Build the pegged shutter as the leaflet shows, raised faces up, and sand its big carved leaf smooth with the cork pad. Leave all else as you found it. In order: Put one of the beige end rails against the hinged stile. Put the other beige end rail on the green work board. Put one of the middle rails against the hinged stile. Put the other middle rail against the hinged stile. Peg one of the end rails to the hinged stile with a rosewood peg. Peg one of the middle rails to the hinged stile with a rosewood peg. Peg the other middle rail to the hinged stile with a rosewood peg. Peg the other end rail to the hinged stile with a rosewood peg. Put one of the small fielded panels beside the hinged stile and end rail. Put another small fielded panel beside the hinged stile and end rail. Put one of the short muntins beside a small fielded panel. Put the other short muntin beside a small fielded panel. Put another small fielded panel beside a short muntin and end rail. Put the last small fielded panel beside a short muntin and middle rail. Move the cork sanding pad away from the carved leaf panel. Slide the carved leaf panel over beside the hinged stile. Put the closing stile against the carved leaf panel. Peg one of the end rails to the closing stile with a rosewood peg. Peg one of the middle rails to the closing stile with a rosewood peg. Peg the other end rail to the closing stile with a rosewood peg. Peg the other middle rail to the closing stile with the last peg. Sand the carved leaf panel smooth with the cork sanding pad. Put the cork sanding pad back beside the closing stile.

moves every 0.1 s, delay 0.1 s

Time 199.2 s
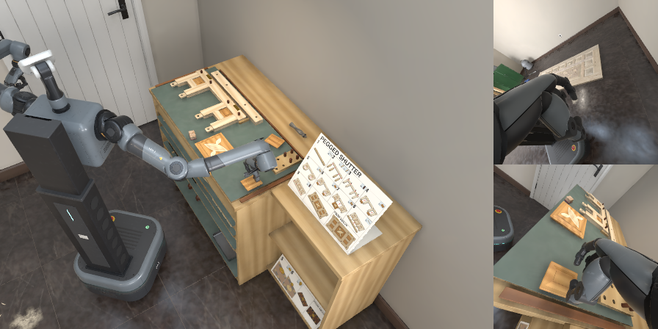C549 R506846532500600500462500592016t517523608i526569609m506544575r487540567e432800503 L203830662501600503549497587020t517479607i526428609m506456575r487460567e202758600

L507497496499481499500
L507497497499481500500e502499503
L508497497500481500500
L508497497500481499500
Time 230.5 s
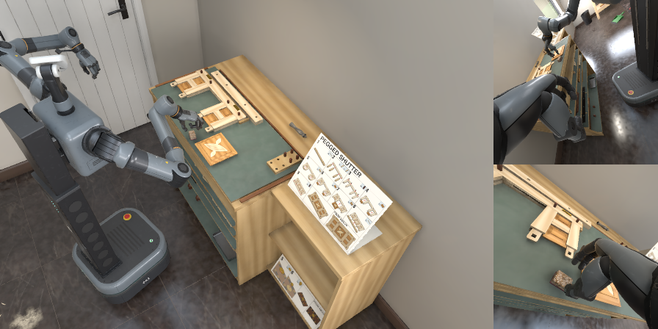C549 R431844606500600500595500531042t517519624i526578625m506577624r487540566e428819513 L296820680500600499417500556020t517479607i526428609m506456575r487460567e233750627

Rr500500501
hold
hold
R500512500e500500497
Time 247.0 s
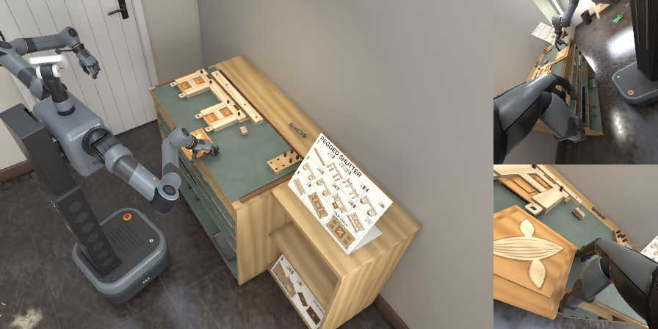C549 R448857572500600499591501542095t517491623i529602625m506603625r487540567e422802469 L296820680500600500417500556020t517479607i526428609m506456575r487460567e233750627

R482500531
R482500531501500501500
R481500531
R482500531t501500499
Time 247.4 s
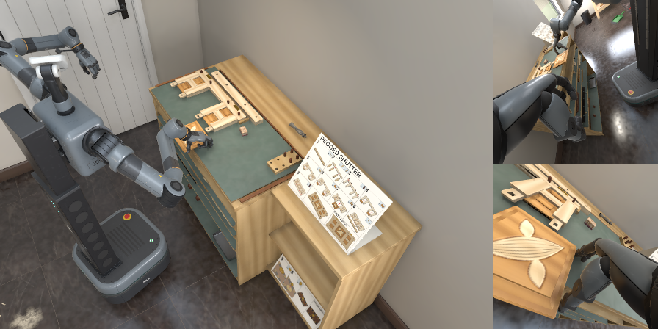C549 R440857586499600499591501542096t517491623i529603624m506603625r487540567e425812483 L296820680500600500417500556020t517479607i526428609m506456575r487460567e233750627

R482500532
R482500532
R481500532t501501500
R481500532t501503501e500509536
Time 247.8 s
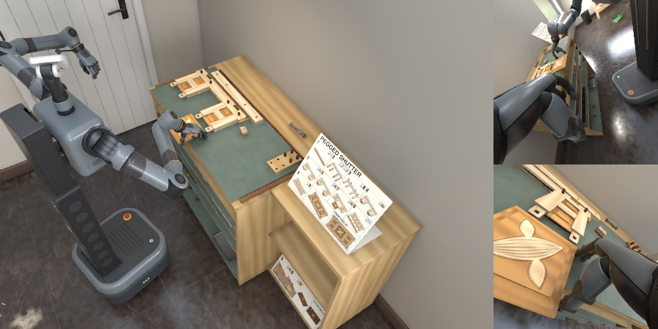C549 R432857599499600500591501542095t517491622i529604624m506603625r487540567e426820498 L296820680500600500417500556020t517479607i526428609m506456575r487460567e233750627

R481500531t501504501e499506536
R482500531i500500499e497506536
R482500531e495505535
R481500532
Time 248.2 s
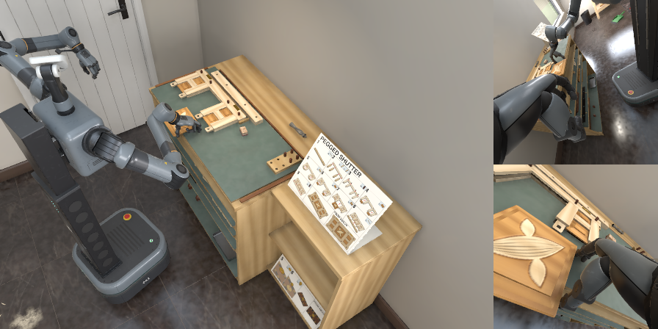C549 R423857613499600499591501542091t518495623i529602625m506603625r487540567e425824514 L296820680500600500417500556020t517479607i526428609m506456575r487460567e233750627

R481500532i500502499
R483500530
R485500526i500504498
R490500515t500500501i501505498
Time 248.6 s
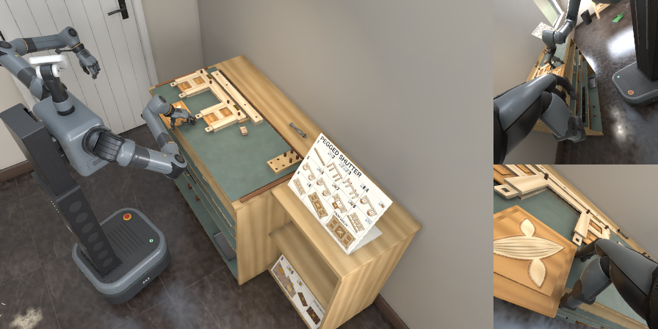C549 R416857626499600499591501542089t518495623i528599626m506603625r487540567e421825529 L296820680500600500417500556020t517479607i526428609m506456575r487460567e233750627

Rt500499500i501506497
R500500500t499497500i501505498
Rt499496499
hold
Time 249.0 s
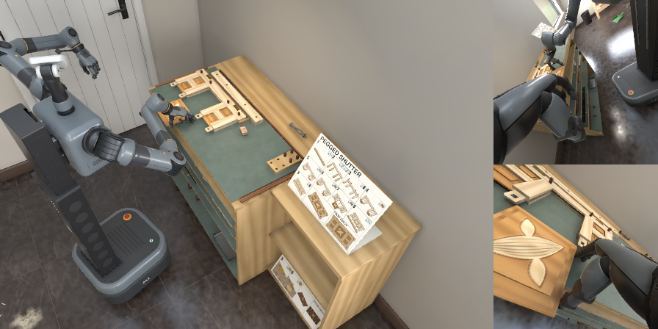C549 R414857629499600500591501542092t517493623i528600625m506603625r487540567e419825533 L296820680500600500417500556020t517479607i526428609m506456575r487460567e233750627

R501498499t500498500i500503499m500500499
R501494498
R500481498
R498469500500498500500i500502499e506490507
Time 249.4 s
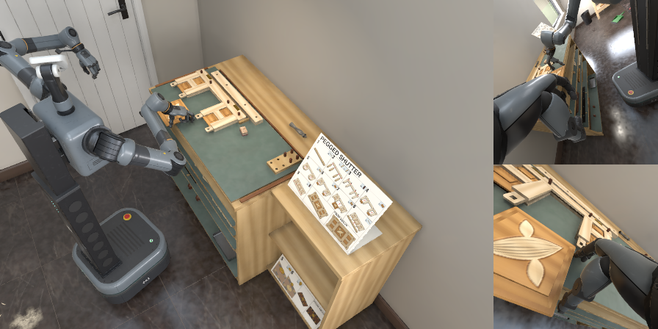C549 R414855628499600500591501542095t517490623i528601625m506603624r487540567e420825533 L296820680500600499417501556020t517479607i526428609m506456575r487460567e233750627

R494470503500491500500e508488505
R490479504500485500500e508490500
R489487503500483500500m500500501
R489494503500482500500
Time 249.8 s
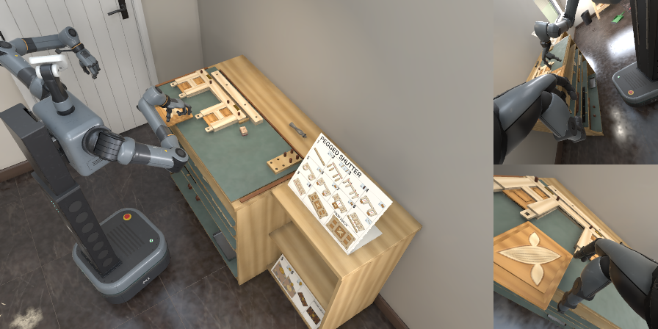C549 R411844629500600500583501556093t517491623i528598626m506603624r487540567e423821534 L296820680500600499417501556020t517479607i526428609m506456575r487460567e233750627

R489498503500482500500
R488499503500482500500
R488500502500482500500
R489500502500482500500
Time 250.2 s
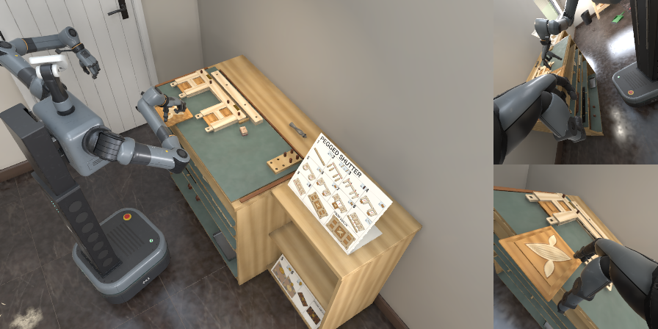C549 R406843631500600499565501576093t517491623i528598626m506603625r487540567e425819532 L296820680500600499417501556020t517479607i526428609m506456575r487460567e233750627

R489501503500482500500
R489500503500482500500
R489500503500482501500
R488500503500482501500
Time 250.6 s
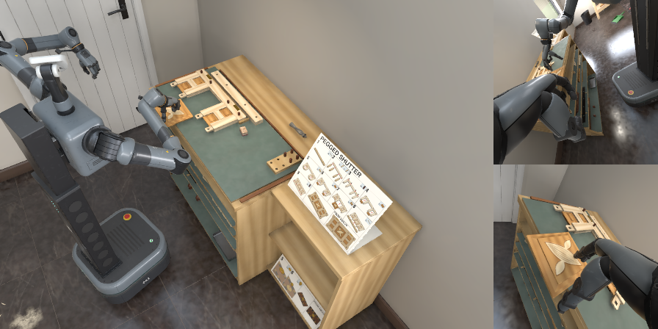C549 R401843632500600499542501591093t517491623i528598626m506603625r487540567e427818529 L296820680500600499417500556020t517479607i526428609m506456575r487460567e233750627

R488500502500482500500e506493497
R489500502500482500500
R489500503500482500500
R488500503500482501500
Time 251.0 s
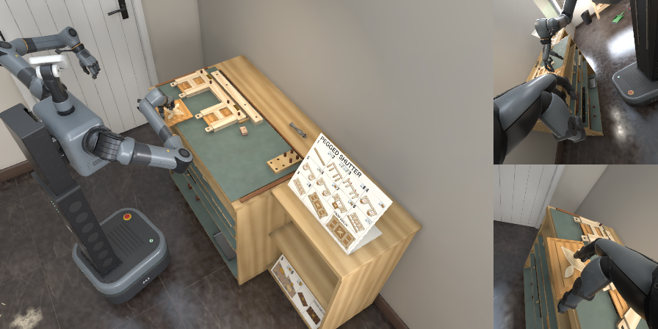C549 R396843633500600499516501599093t517491623i528598626m506603625r487540567e429815528 L296820680500600500417500556020t517479607i526428609m506456575r487460567e233750627

R488500503501482501500
R489500503501483500500
R489501502500483500500
R489501502500482500500
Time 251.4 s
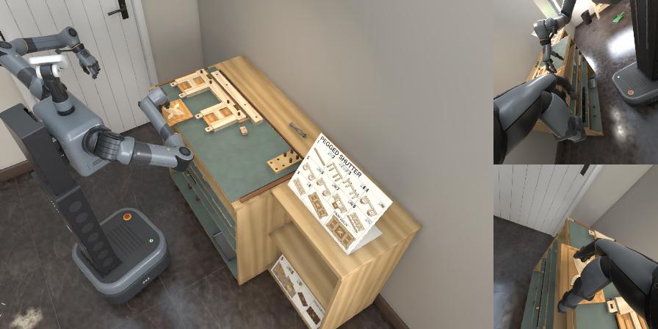C549 R391844634500600500489500599093t517491623i528598626m506603625r487540567e430813529 L296820680500600500417500556020t517479607i526428609m506456575r487460567e233750627

R489500503500482500500
R488500503500482500500
R488500503500482501500
R489500503500482500500
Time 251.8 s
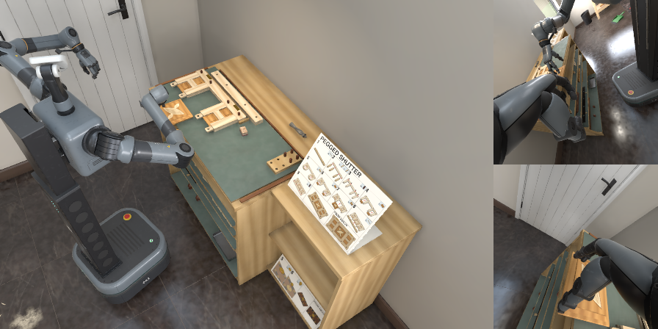C549 R386844635500600500462501593093t517491623i528598626m506603625r487540567e431811531 L296820680500600500417500556020t517479607i526428609m506456575r487460567e233750627

R489500503500482500500
R489500503500484500500
R493500501500490501500
R498500500
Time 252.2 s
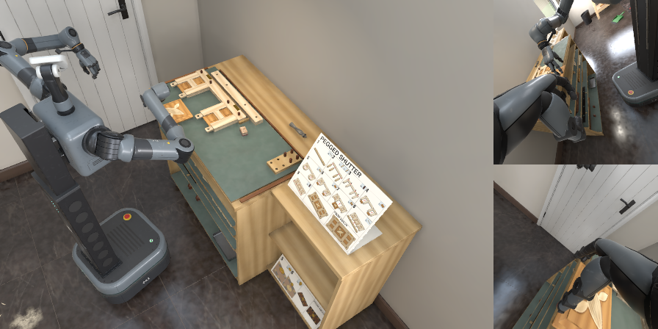C549 R381844637500600500441500581093t517491623i528598626m506603625r487540567e430808536 L296820680500600500417500556020t517479607i526428609m506456575r487460567e233750627

hold
hold
hold
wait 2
R500513501499500500500
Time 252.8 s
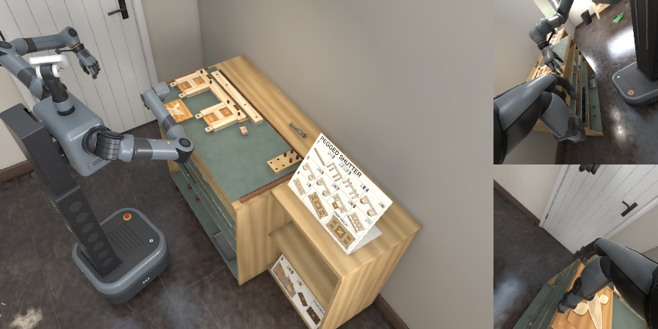C549 R381844637500600500440500580093t517491623i528598626m506603625r487540567e430808536 L296820680500600500417500556020t517479607i526428609m506456575r487460567e233750627

R500526502
R500529501
R500523500
R504515502
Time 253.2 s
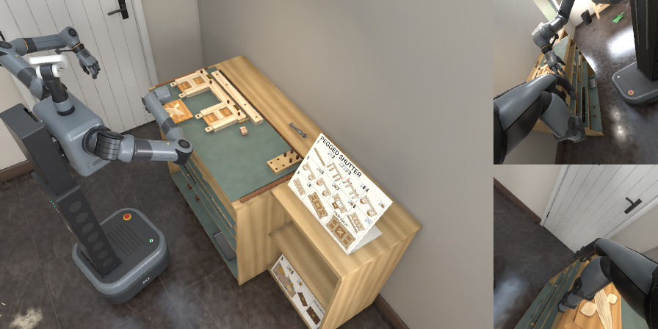C549 R381852637500600499440501580093t517491623i528598626m506603625r487540567e429811536 L296820680500600500417500556020t517479607i526428609m506456575r487460567e233750627

R507507504
R510503505
R511500507
R515500510t499500500
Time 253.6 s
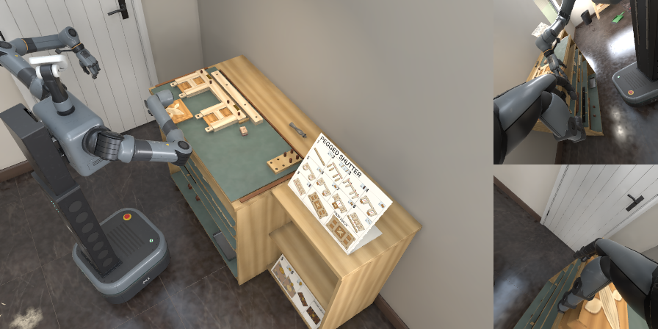C549 R383857638499600499440501580093t518491623i528598626m506603625r487540567e428812536 L296820680500600500417500556020t517479607i526428609m506456575r487460567e233750627

R518500512
R521500513
R522500513
R523500513t499500500m500500499
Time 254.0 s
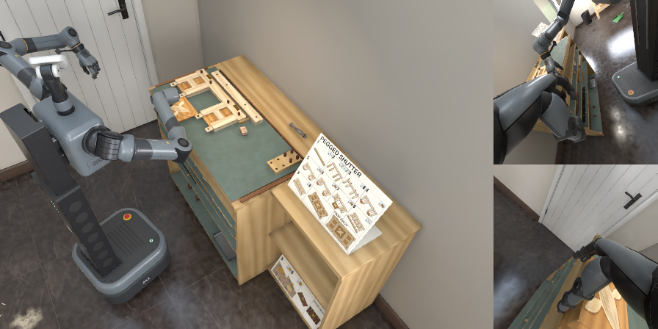C549 R390857643499600499440501580094t517490623i528598626m506603625r487540567e428810539 L296820680500600500417500556020t517479607i526428609m506456575r487460567e233750627

R523500513
R523500514
R522500514
R522500513t498500500
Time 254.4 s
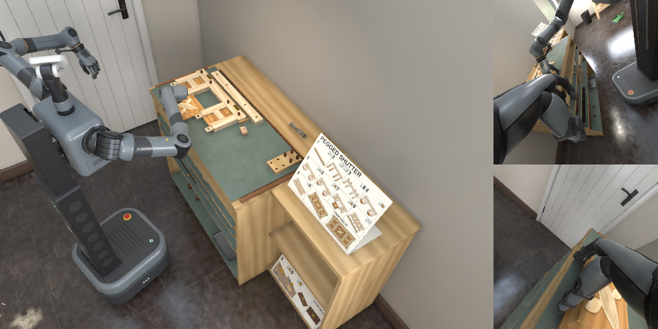C549 R400857649499600499440501580093t517491623i528598626m506603624r487540567e427808544 L296820680500600500417500556020t517479607i526428609m506456575r487460567e233750627

R523499513
R523500513
R522500513m500501501
R522500513
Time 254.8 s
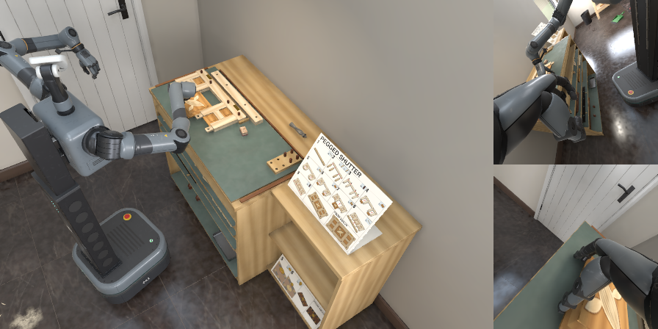C549 R411857656499600499440501580093t517491623i528598626m506603624r487540567e424805551 L296820680500600500417500556020t517479607i526428609m506456575r487460567e233750627

R522500513500500499500
R519500511
R516500509
R513500508m500499500
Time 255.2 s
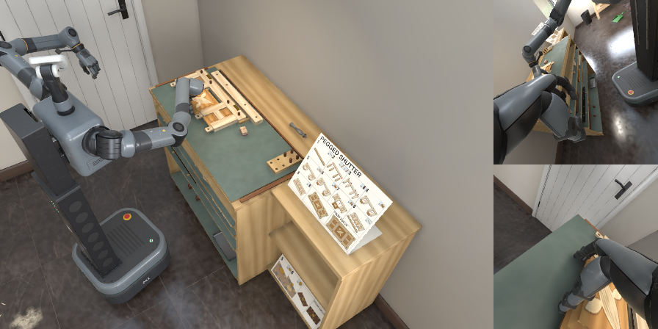C549 R419857660500600498440501580094t516491623i528598626m506604625r487540567e422802556 L296820680500600500417500556020t517479607i526428609m506456575r487460567e233750627

R511500506t500501500
R507500504
hold
hold
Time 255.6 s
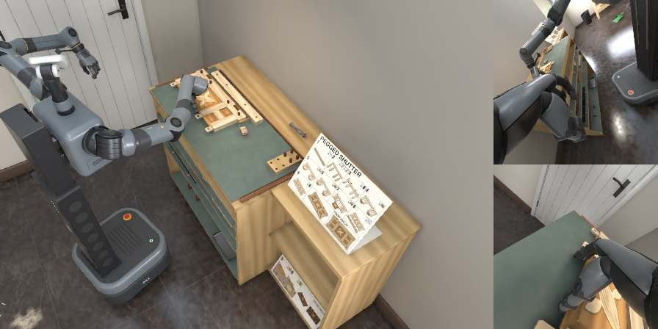C549 R423857663500600498440501580093t517491623i528598626m506603625r487540567e419800561 L296820680500600500417500556020t517479607i526428609m506456575r487460567e233750627

Rt499500500
hold
Rt499499500
hold
Rm500499499
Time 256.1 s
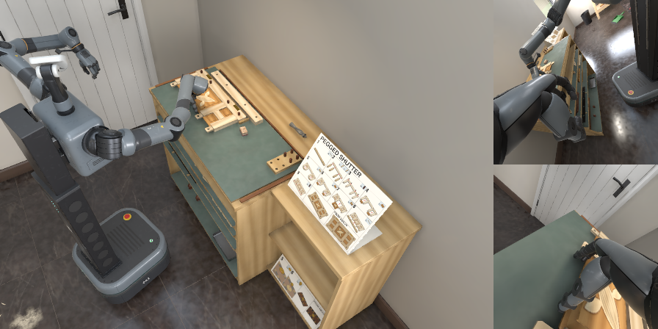C549 R423857663500600499440501580093t517491623i528598626m506603625r487540567e419800561 L296820680500600500417501556020t517479607i526428609m506456575r487460567e233750627

hold
Rt499499499
hold
R499499499
R498495498t498499499
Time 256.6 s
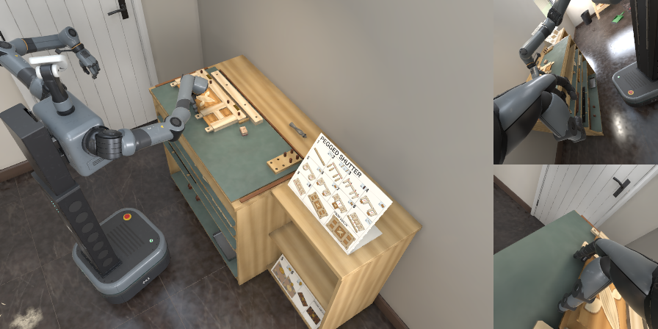C549 R423857663500600499440501580093t517491623i528598626m506603624r487540567e419800561 L296820680500600500417501556020t517479607i526428609m506456575r487460567e233750627

R499480499m500500501e507491496
R500466501t500500501e508484498
R501461501e507483499
R500466501e505486500
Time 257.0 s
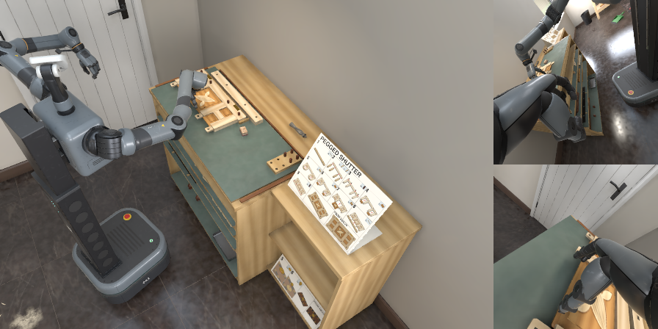C549 R423847663500600499440501580094t516490622i528598626m506603625r487540567e422797559 L296820680500600499417500556020t517479607i526428609m506456575r487460567e233750627

R501479500
hold
hold
hold
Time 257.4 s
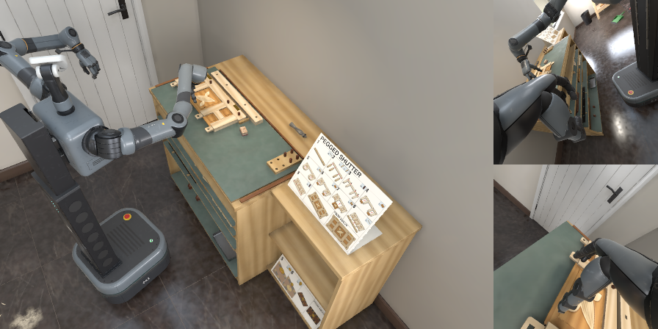C549 R423840663500600499440501580093t516491623i528598626m506603625r487540567e423793559 L296820680500600499417501556020t517479607i526428609m506456575r487460567e233750627

B500500501
B500500511
B500500529
R498500501 L498500500 B500500548
R496499502 B500500557
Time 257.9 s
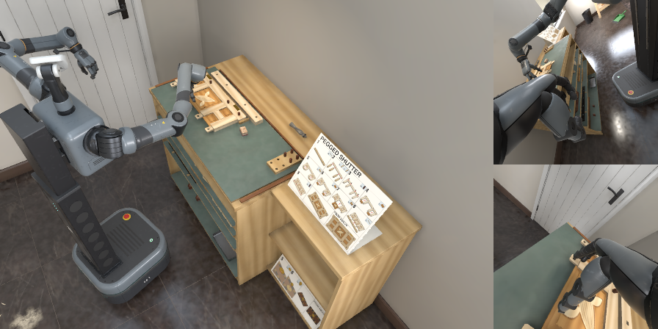C549 R420840666500600499437501578093t516491623i528598626m506603625r487540567e422793563 L292820680500600500415500553020t517479607i526428609m506456575r487460567e230750625

B500500554
B500500542
B500500523
R504501498 B504500505
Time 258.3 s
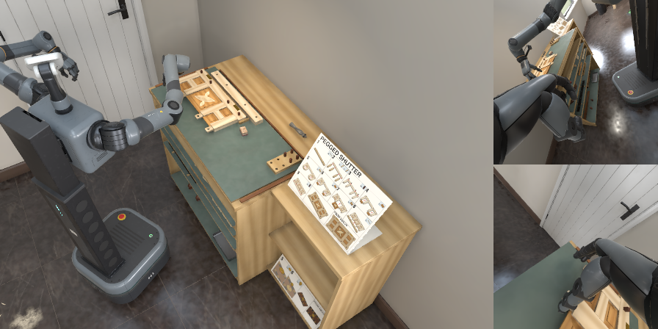C549 R395840683501600498425502566093t516491623i528598626m506603625r487540567e416793581 L267821674501600500408501538020t517479607i526428609m506456575r487460567e216750609

R504501499 L504499500 B515500497
R503501501 B530500497
B544500500
L502503505 B553500501
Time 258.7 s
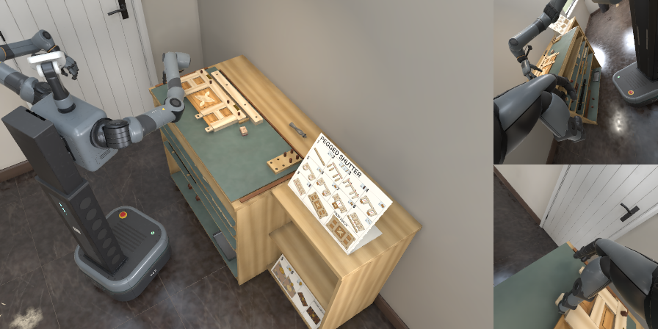C549 R399839686501600499425501567093t516491623i528598626m506603625r487540567e420793586 L271820678501600500408501539020t517479607i526428609m506456575r487460567e220750615

B558500501
B557500501
B554500500
B545500500
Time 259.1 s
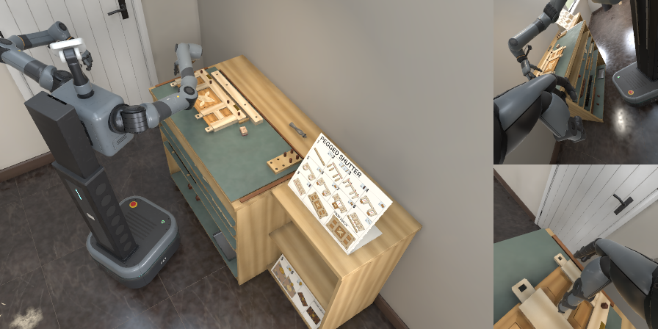C549 R412840708500600498425501566093t516491623i528598626m506603625r487540567e432793606 L285821700500600499408501539020t517479607i526428609m506456575r487460567e233750635

B532500500
B518500501
B506500495
B500500481
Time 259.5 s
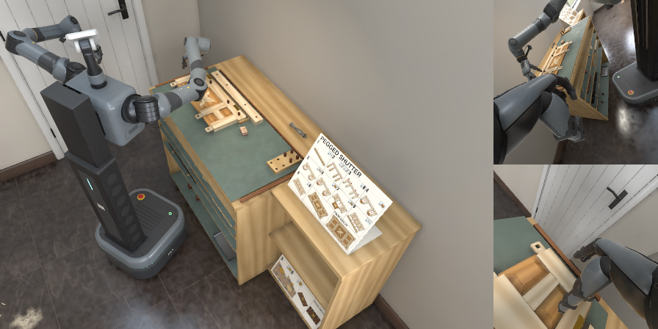C549 R421841721500600498425501566093t516491623i528598626m506603625r487540567e440793619 L293821713500600499408500539020t517479607i526428609m506456575r487460567e241750647

R500498497 B499500461
R503501499 L503500500 B499500446
L506500502 B500500442
R503501500 B500500450
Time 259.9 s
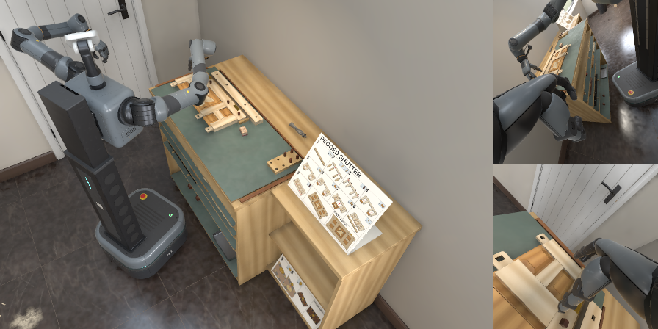C549 R433839712501600499432502573093t516491623i528598626m506603625r487540567e444793609 L305820715501600500412501547020t517479607i526428609m506456575r487460567e248750656

B500500467
L496500499
R495499501 L495500500
R497500502
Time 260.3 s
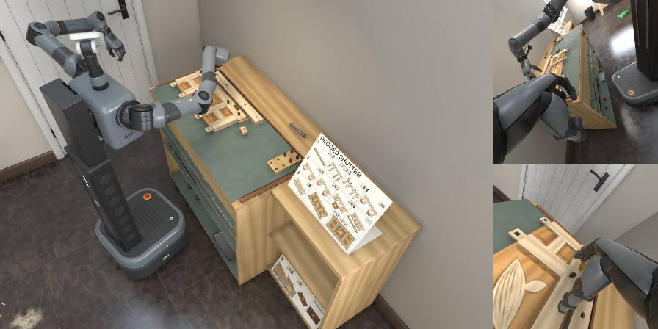C549 R449840700500600499440501580093t516491623i528598626m506603625r487540567e447793597 L322820718500600500417500556020t517479607i526428609m506456575r487460567e258750666

hold
hold
hold
hold
